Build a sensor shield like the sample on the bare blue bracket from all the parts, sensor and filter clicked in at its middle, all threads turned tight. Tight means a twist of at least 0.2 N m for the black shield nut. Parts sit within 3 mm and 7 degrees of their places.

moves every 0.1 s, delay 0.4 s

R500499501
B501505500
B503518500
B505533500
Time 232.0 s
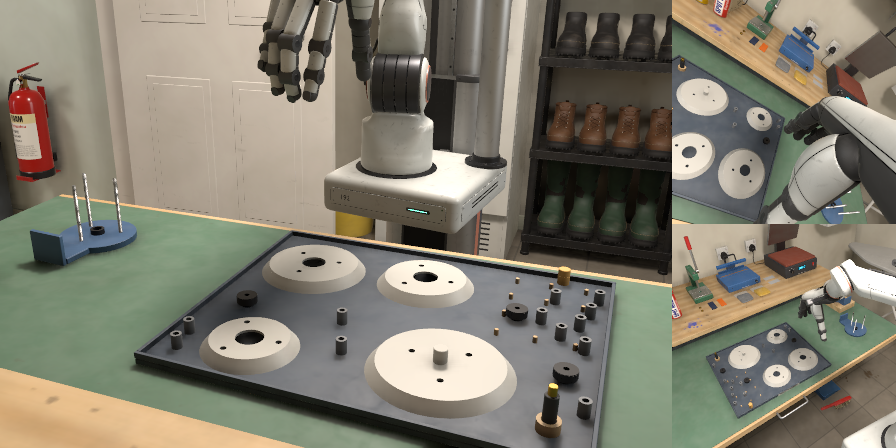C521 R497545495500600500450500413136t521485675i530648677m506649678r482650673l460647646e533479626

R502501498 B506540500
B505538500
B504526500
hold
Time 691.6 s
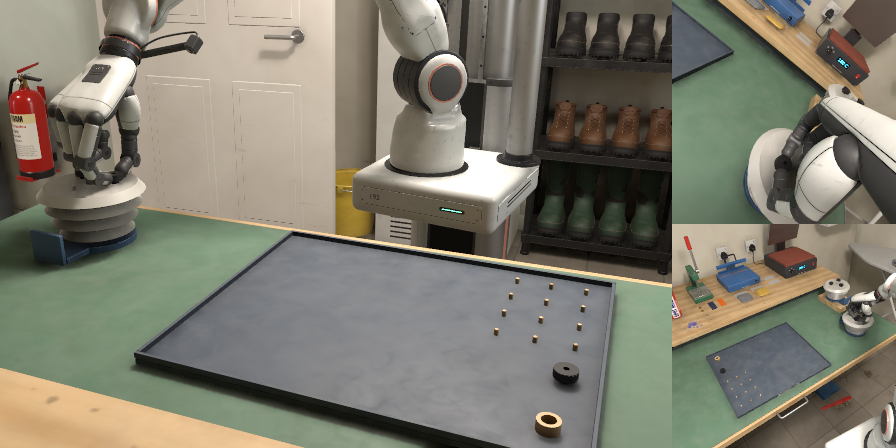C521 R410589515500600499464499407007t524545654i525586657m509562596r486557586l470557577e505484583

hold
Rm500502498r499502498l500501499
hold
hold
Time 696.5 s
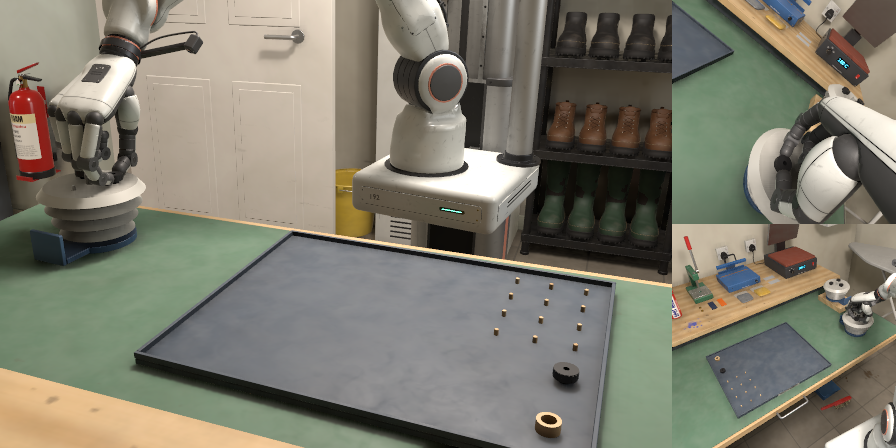C521 R410589515500600499464499407008t522545655i526586657m509563598r486559589l470558580e505484583

Rt494497500i504502500
Rt488501500i510498500
Rt484505500i514495500
Rt488507500i511494500
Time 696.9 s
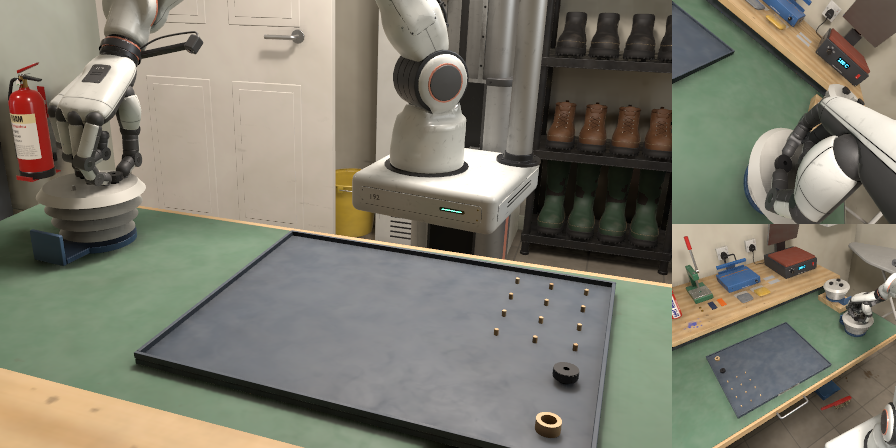C521 R410589515500600499464499407013t526541654i525590656m509563598r486559589l470558580e505484583

Rt495507500i505494500
Rt502507500i499493499
Rt505508499i496492498
Rt506505499i496494498
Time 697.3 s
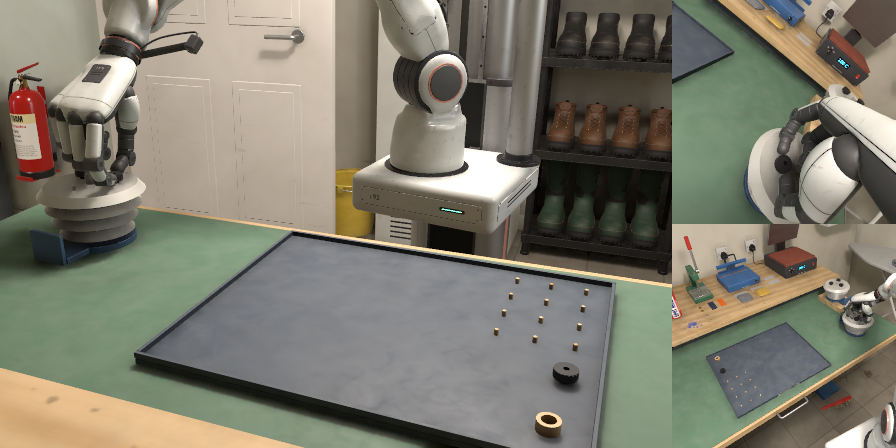C521 R410589515500600499465499407008t510545654i539586657m509563598r486559589l470558580e505484583

Ri496496498
Rt506502499i496497498
Rt507502499i494497498
Rt509502498i494498498
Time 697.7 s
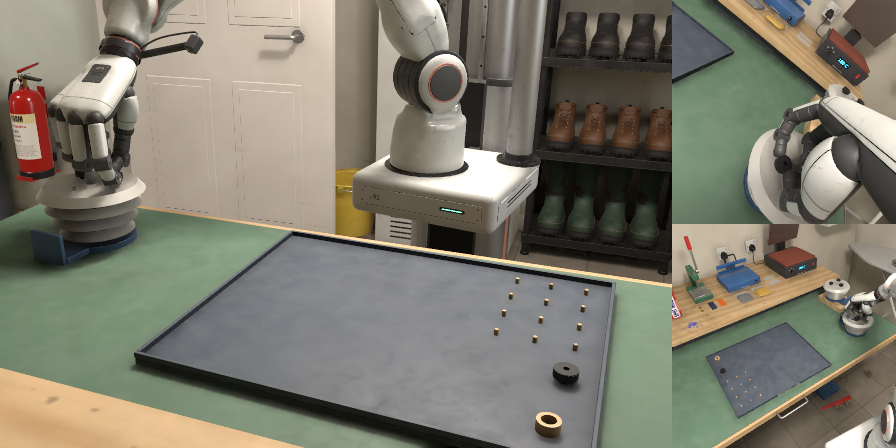C521 R410589515500600499464499407000t511550655i539581657m509563598r486559589l470558580e505484583

Rt510502498i493497498
Rt510503497i494497497
Rt510504497i495496497
hold
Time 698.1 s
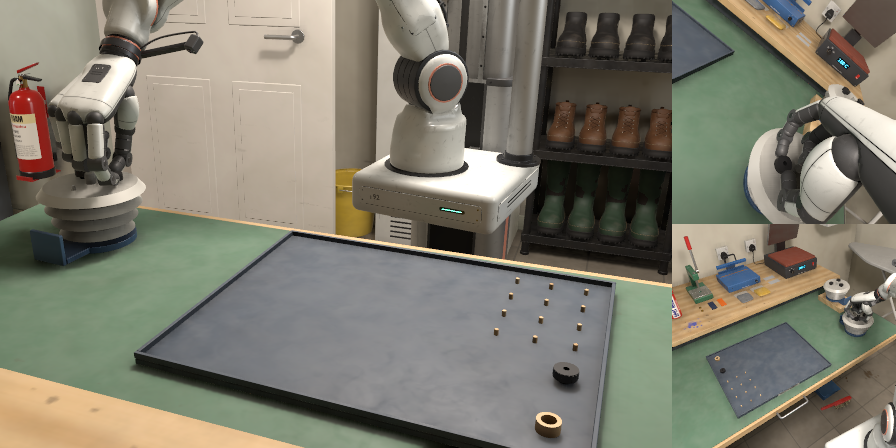C521 R410589514500600499464499407004t515548655i534583657m509563598r486559589l470558580e505484583

Rt504499500i498501500
Rt502497500i498504500
Rt502495500i499505500
Rt498496500i502503500
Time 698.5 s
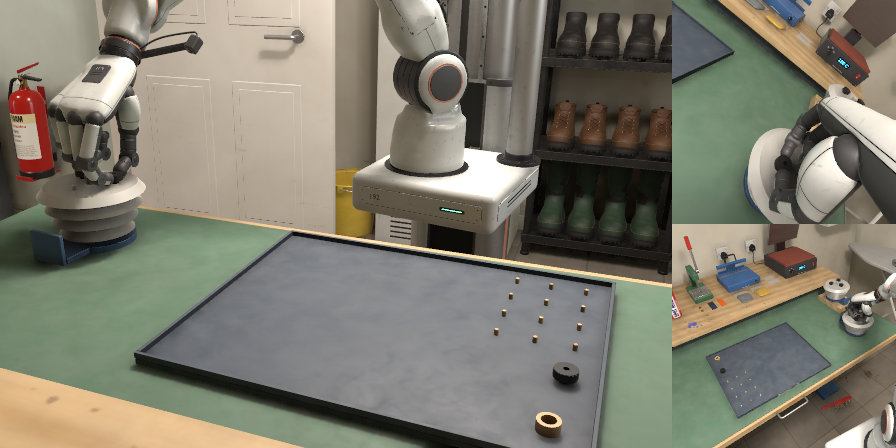C521 R410589514500600499465499407008t524545654i526586657m509563598r486559589l470558580e505484583

Rt490499500i508500500
Rt485504500i513496500
Rt485506500i514494500
Rt492507500i508494499
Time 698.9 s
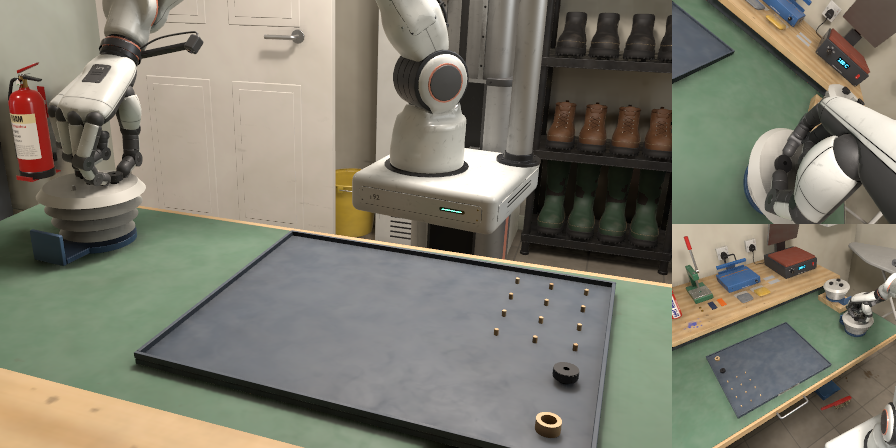C521 R410589515500600499464499407015t526541654i525590657m509563598r486559589l470558580e505484583

Rt499507500i501493499
Rt504508499i495492498
Rt505507498i495493498
Rt505504499i496496498
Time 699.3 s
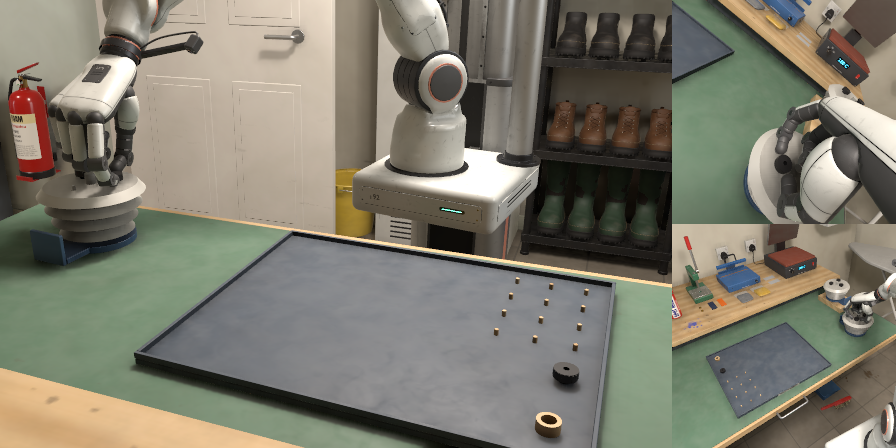C521 R410589515500600499465499407007t509546654i541585657m509563598r486559589l470558580e505484583

Rt506503499
Rt507502499i495497498
Rt508502498i494498498
Rt510502498i493498498
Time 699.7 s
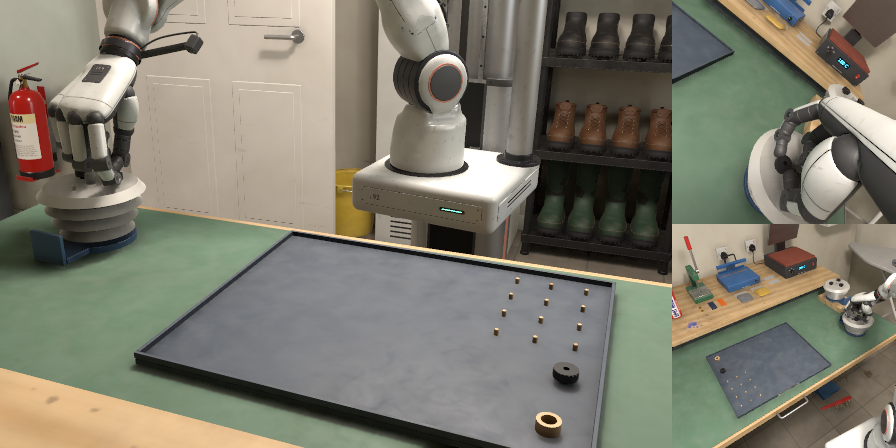C521 R410589514500600499464499407000t511551654i538581657m509563598r486559589l470558580e505484583

Rt510503498i493497498
Rt510504498i494496498
Rt509505498
Rt508505498
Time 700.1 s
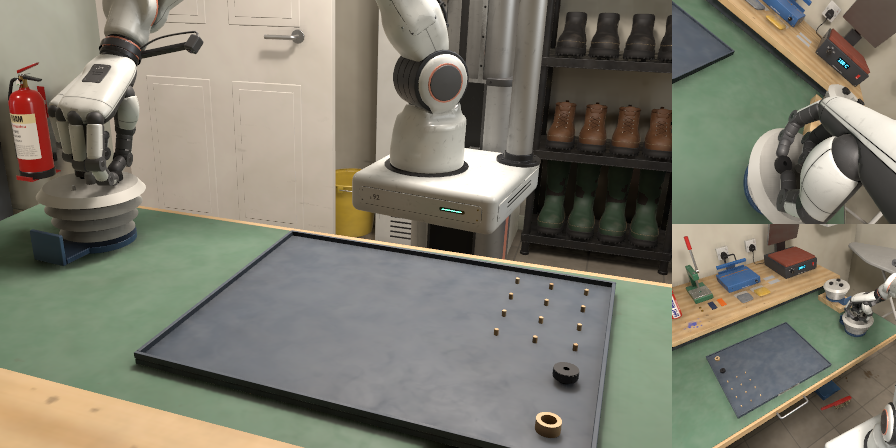C521 R410589514500600499465499406005t515547655i532584657m509563598r486559589l470558580e505484583

Rt505503498i500497498
Rt503498499i499502499
Rt502495500i499505500
hold
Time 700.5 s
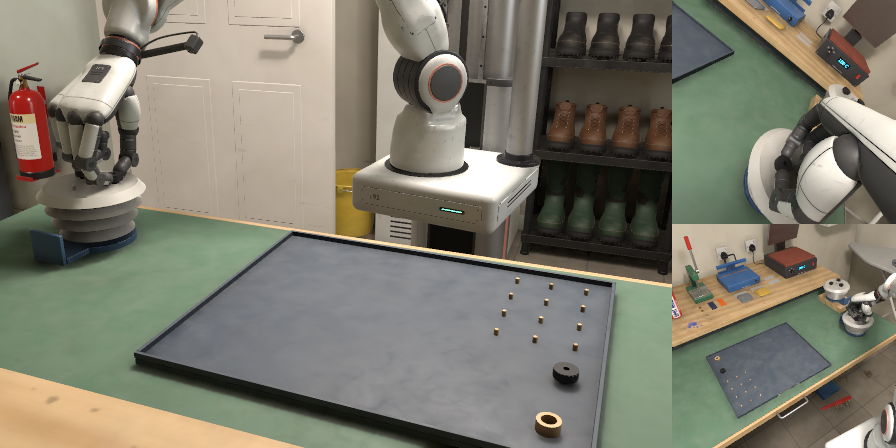C521 R410589514500600499465499406008t523545655i526585657m509563598r486559589l470558580e505484583

Rt500497500
Rt498499500
Ri501500500
Rt501500500i500501500
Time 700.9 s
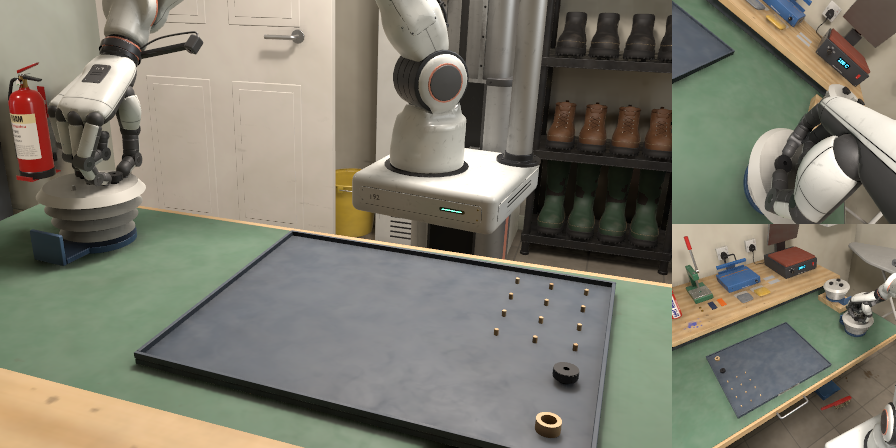C521 R410589515500600499465499407014t526541655i525590657m509563598r486559589l470558580e505484583

Rt501501500m500500503r500499502l500499502
Rt499501500i499502499m500499507r500498505l501498504
Rm500498506
R501492500t498496500i499505499m500499504l500498503
R501480500t499494500i499506500
R509474495
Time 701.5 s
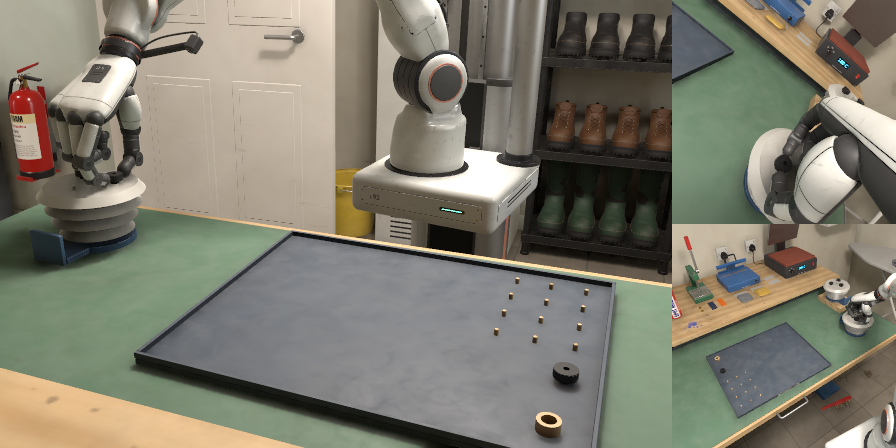C521 R410589515500600499464499407015t526540654i525591657m509563600r486558590l470558581e505484583

R524478485500499500500
R536489475
R542499471
R544506470501499500500
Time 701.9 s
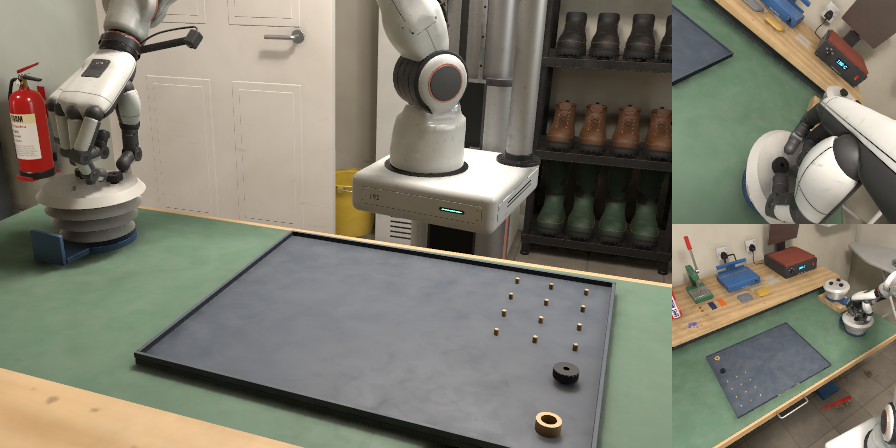C521 R410584514500600499464499407021t523536654i524597656m509562605r486557593l470555585e508482584

R544507470
R545507469
R545507469499499499500
R544507470
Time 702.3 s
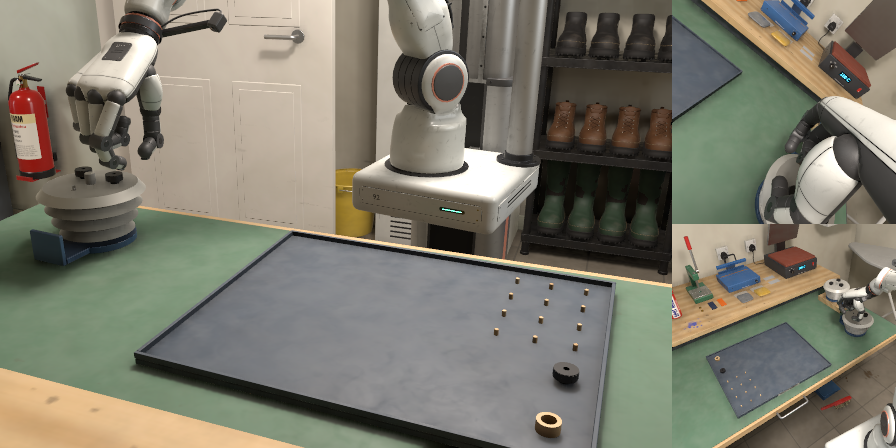C521 R426581503499600499465499406024t523535654i524598656m509562605r486557593l469555585e518479583

R543506471499499500500
R545507470
R545507469500499500500
R544507469
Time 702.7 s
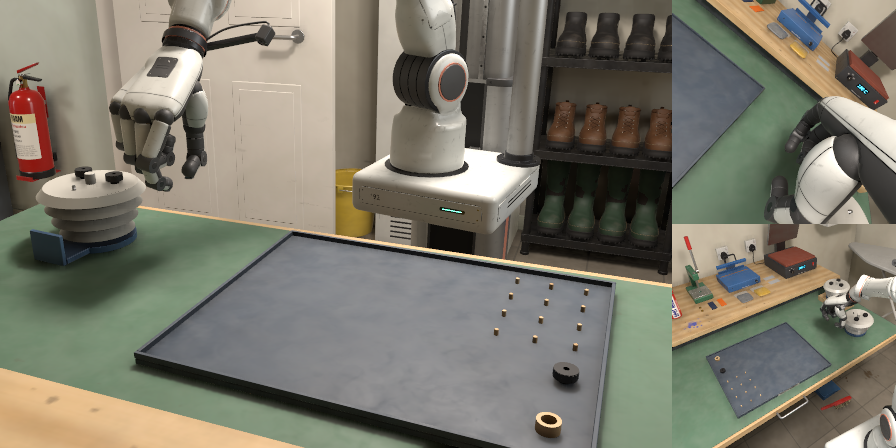C521 R445584490500600500466500406024t523535654i524598656m509562605r486557593l469555585e525477582

R544506469499499499500
R544506470499498499500
R544507470
R544507470
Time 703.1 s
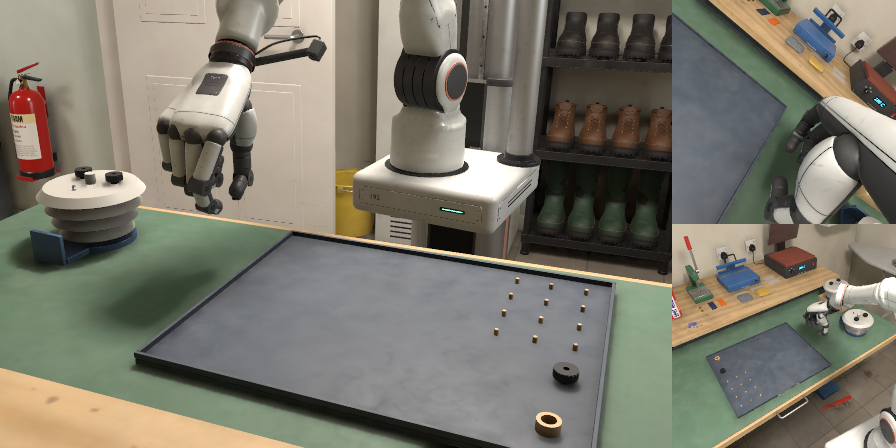C521 R464587476499600501467500405024t523535654i524598656m509562605r486557593l469555585e529477580

R544507470
R543506470499499500500
R544506469
R544506470499499499500
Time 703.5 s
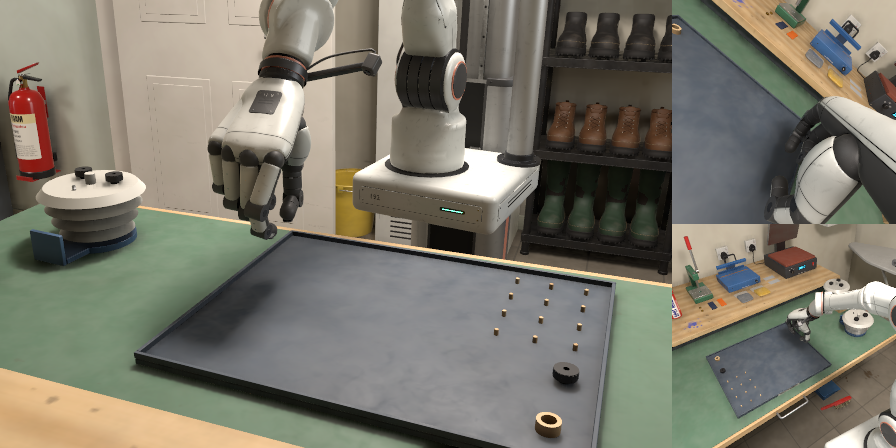C521 R483591463499600501469501405024t523535654i524598656m509562605r486557593l469555585e532477575

R544507471499499499500
R544507470
R544507470499499499500
R544506470
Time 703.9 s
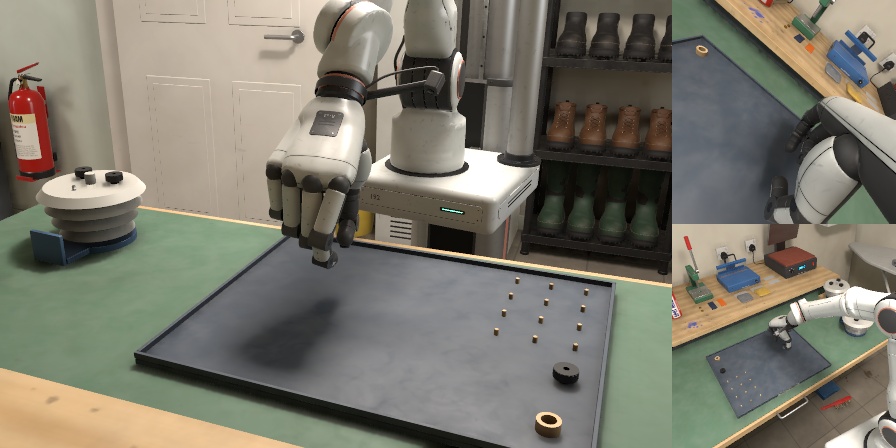C521 R502594449499600501470501405024t523535654i524598656m509562605r486557593l469555585e535480567

R544507471499499500500
R544506470499499500500
R543507471
R542506471499499499500
